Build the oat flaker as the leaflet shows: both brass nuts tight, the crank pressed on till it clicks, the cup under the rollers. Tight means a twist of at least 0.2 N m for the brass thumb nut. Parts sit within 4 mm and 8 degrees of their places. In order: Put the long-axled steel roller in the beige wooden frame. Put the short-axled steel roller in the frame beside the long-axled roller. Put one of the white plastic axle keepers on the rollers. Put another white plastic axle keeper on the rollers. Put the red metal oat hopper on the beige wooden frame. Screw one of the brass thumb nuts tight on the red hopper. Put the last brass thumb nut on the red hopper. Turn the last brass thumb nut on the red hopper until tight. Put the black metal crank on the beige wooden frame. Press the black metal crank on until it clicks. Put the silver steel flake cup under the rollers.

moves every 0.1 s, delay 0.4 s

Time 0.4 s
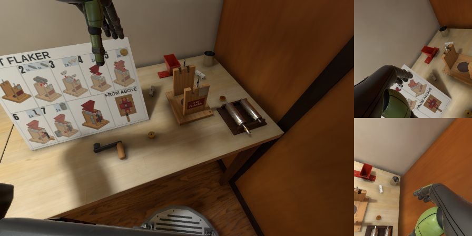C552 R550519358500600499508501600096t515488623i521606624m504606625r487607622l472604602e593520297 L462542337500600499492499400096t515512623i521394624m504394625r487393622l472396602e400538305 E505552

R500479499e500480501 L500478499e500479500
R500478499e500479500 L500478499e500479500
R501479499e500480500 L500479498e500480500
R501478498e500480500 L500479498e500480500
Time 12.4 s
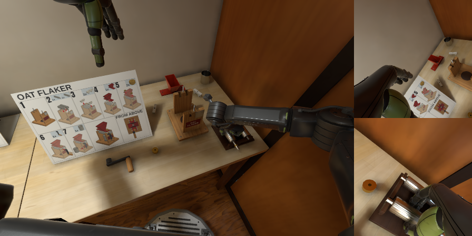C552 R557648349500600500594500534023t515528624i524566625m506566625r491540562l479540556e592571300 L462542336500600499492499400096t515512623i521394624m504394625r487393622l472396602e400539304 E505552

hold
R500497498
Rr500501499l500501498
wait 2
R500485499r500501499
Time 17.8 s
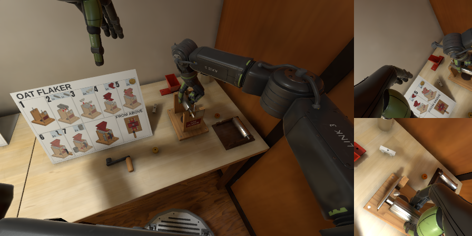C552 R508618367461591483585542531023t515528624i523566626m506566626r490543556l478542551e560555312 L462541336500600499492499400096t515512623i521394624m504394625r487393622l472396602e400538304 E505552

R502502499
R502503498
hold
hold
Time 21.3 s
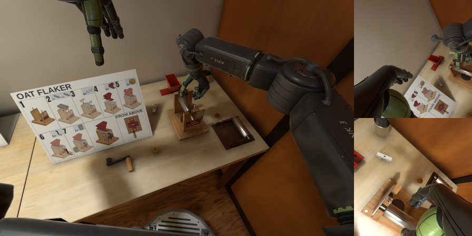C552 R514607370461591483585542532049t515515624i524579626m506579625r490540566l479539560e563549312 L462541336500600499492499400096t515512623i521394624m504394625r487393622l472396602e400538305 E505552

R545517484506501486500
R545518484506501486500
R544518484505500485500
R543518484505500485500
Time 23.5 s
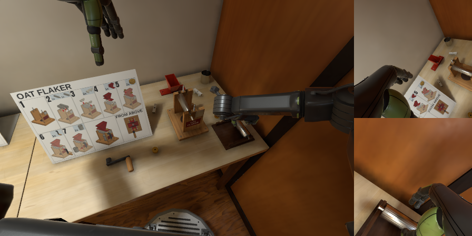C552 R571633354521597508592477533049t515515624i523579626m506579625r490540566l479539560e593556303 L462541336500600499492499400096t515512623i521394624m504394625r487393622l472396602e400538305 E505552

R502516500500499500500
R503520501
R503518501
R503516500
R503512500
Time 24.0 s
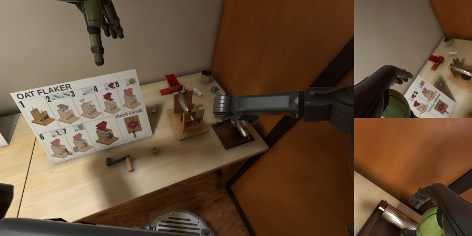C552 R572636354521597508591477534049t515515624i523579626m506579625r490540566l479539560e592558303 L462541336500600499492499400096t515512623i521394624m504394625r487393622l472396602e400538305 E505552

R502507500
hold
hold
hold
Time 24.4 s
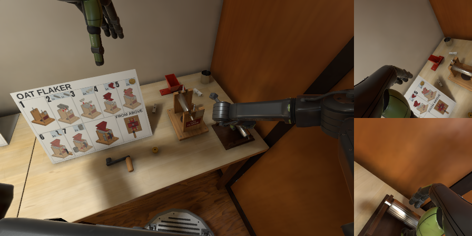C552 R573644355521597508591477534049t515515624i523579626m506579625r490540566l479539560e591562303 L462541336500600499492499400096t515512623i521394624m504394625r487393622l472396602e400538305 E505552

Rt500505500i500495500m500495500
hold
Rt500505500i500495500m500495500
Rt500504500i500494500m500495500
Rt500503500i500494500m500495500
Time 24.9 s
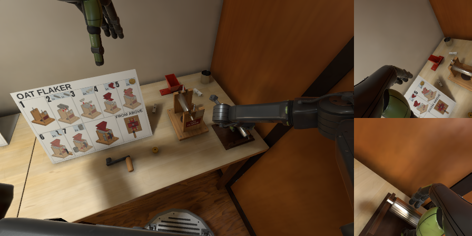C552 R573645355521597508591477534048t515515624i523578626m506578625r490540566l479539560e591563303 L462541336500600499492499400096t515512623i521394624m504394625r487393622l472396602e400538305 E505552

Rt500503500i500494500m500495500
Rt500504500i500500499m500495500
Rm500501500
Rt500504500m500501499
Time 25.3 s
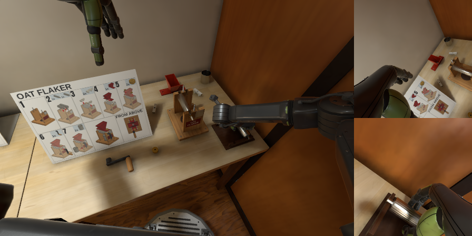C552 R573645355521597508591477534035t515521624i524571626m506572625r490540566l479539560e591563303 L462541336500600499492499400096t515512623i521394624m504394625r487393622l472396602e400538305 E505552

Rt500504500i500501500m500501499
Rt500504500i500501501
Rt500504500
Rt500505499i500498500m500497500
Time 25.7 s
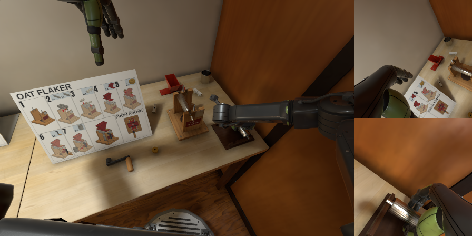C552 R573645355521597508591477534031t515525624i524572625m506571625r490540566l479539560e591562303 L462541336500600499492499400096t515512623i521394624m504394625r487393622l472396602e400538305 E505552

Rt502517495i499491498m500491497r500500498l500500498
R501499499t503528489i498485496m499485495r500500497l501500497
Rt503531487i498484495m499484493
Rt503531487i498483496m499483494r500500497l501501497
Rr500500497
Ri499484496l500500498
Rr499500497l500500498
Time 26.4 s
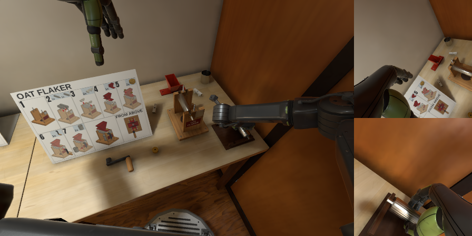C552 R573645355521597508591477534026t515530624i523571625m506570625r491540564l479539558e591563303 L462541336500600499492499400096t515512623i521394624m504394625r487393622l472396602e400538305 E505552

hold
R501493499r500501497l500501498
R501482499
R498468500500500502500
R494457501499500504500r499501498l500501498
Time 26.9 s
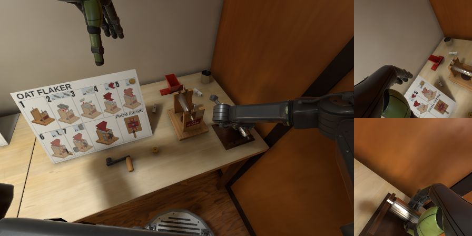C552 R573645355521597508591477534025t515530624i524570625m506570625r490540560l479540554e591563303 L462541336500600499492499400096t515512623i521394624m504394625r487393622l472396602e400538305 E505552

R488458502497500507500
R481467505496500512500
R477475507495501515500r500502499
R476478508494501517500
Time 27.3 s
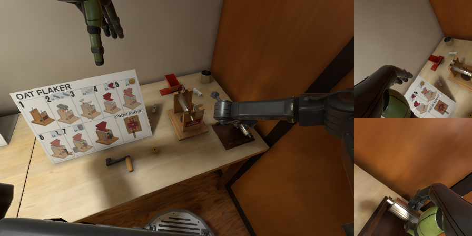C552 R572637355519598507592480534025t515529624i524570625m506570625r491541558l479541553e594556302 L462541336500600499492499400096t515512623i521394624m504394625r487393622l472396602e400538304 E505552

R475480508494500517500
R475481508494500517500
R475481507494500517500
R475481507494500517500
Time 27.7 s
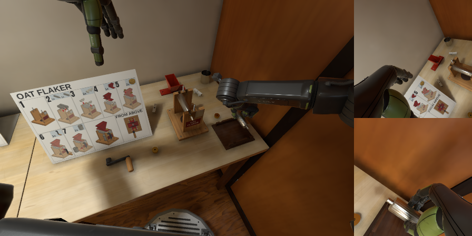C552 R564624357501600501594499534025t515530624i524570625m506570625r490542556l478542551e595550302 L462541336500600499492499400096t515512623i521394624m504394625r487393622l472396602e400538305 E505552

R475481507494500516500
R475482507494499516500
R475482507494499517500
R476482507495500517500
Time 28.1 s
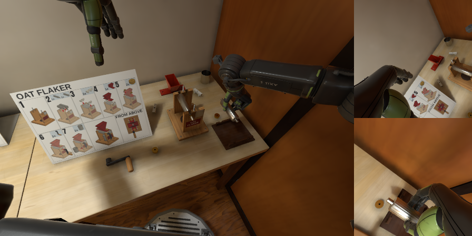C552 R551617361475596491591527533025t515530624i524570625m506570625r490543556l478542551e594549303 L462541336500600499492499400096t515512623i521394624m504394625r487393622l472396602e400538304 E505552

R475483507495500517500
R475483507494500517500
R475483507494500517500
R475483507494500517500
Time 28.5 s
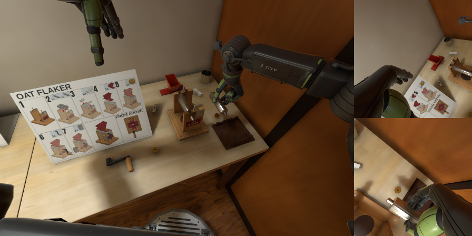C552 R539610364452586482581551529025t515530624i524570625m506570625r490543556l478542551e590550304 L462541336500600499492499400096t515512623i521394624m504394625r487393622l472396602e400538304 E505552

R474485506494500517500
R475488506495500516500
R480499505496500513500
R488516502497500509500m500482492
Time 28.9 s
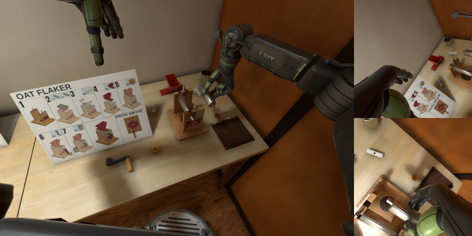C552 R527603367432569475565572524025t515530624i524570625m506570625r490543556l478542551e584552307 L462541336500600499492499400096t515512623i521394624m504394625r487393622l472396602e400538304 E505552

R495524500498500505500
R499523499
R501515499
hold
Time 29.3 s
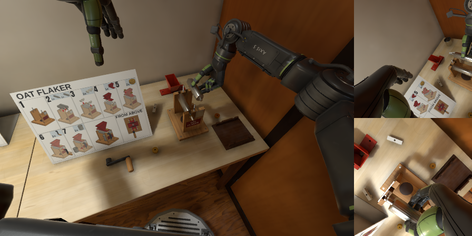C552 R517601370419551470548586517025t515530624i524571625m506570625r490543556l478542551e577557309 L462541336500600499492499400096t515512623i521394624m504394625r487393622l472396602e400538304 E505552

hold
hold
hold
hold
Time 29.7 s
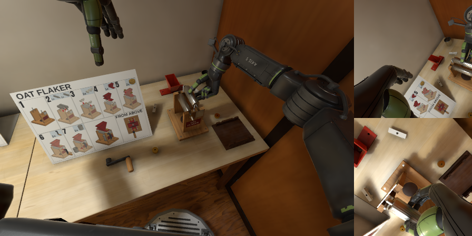C552 R516611370418548469545588516025t515530624i524571625m507571625r490543556l478542551e575561309 L462541336500600499492499400096t515512623i521394624m504394625r487393622l472396602e400538304 E505552

R501497497
R501497497
hold
hold
R504501500499501500500
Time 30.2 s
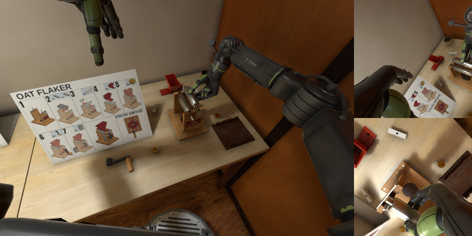C552 R516611370418548470545588516025t515530624i524570625m507571625r490543556l478542551e575561309 L462541336500600499492499400096t515512623i521394624m504394625r487393622l472396602e400538304 E505552

R506504500498501499500
R505503499t505530487
hold
hold
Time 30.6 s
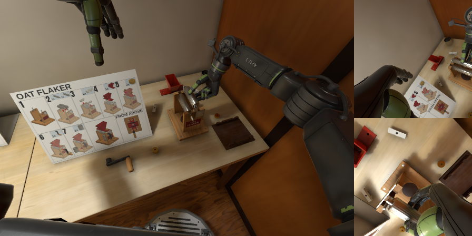C552 R516611370418548470545588516025t515530624i524570625m507571625r490543556l478542551e575561309 L462541336500600499492499400096t515512623i521394624m504394625r487393622l472396602e400538304 E505552

hold
R501498499
R500501499
R500503498500499500500
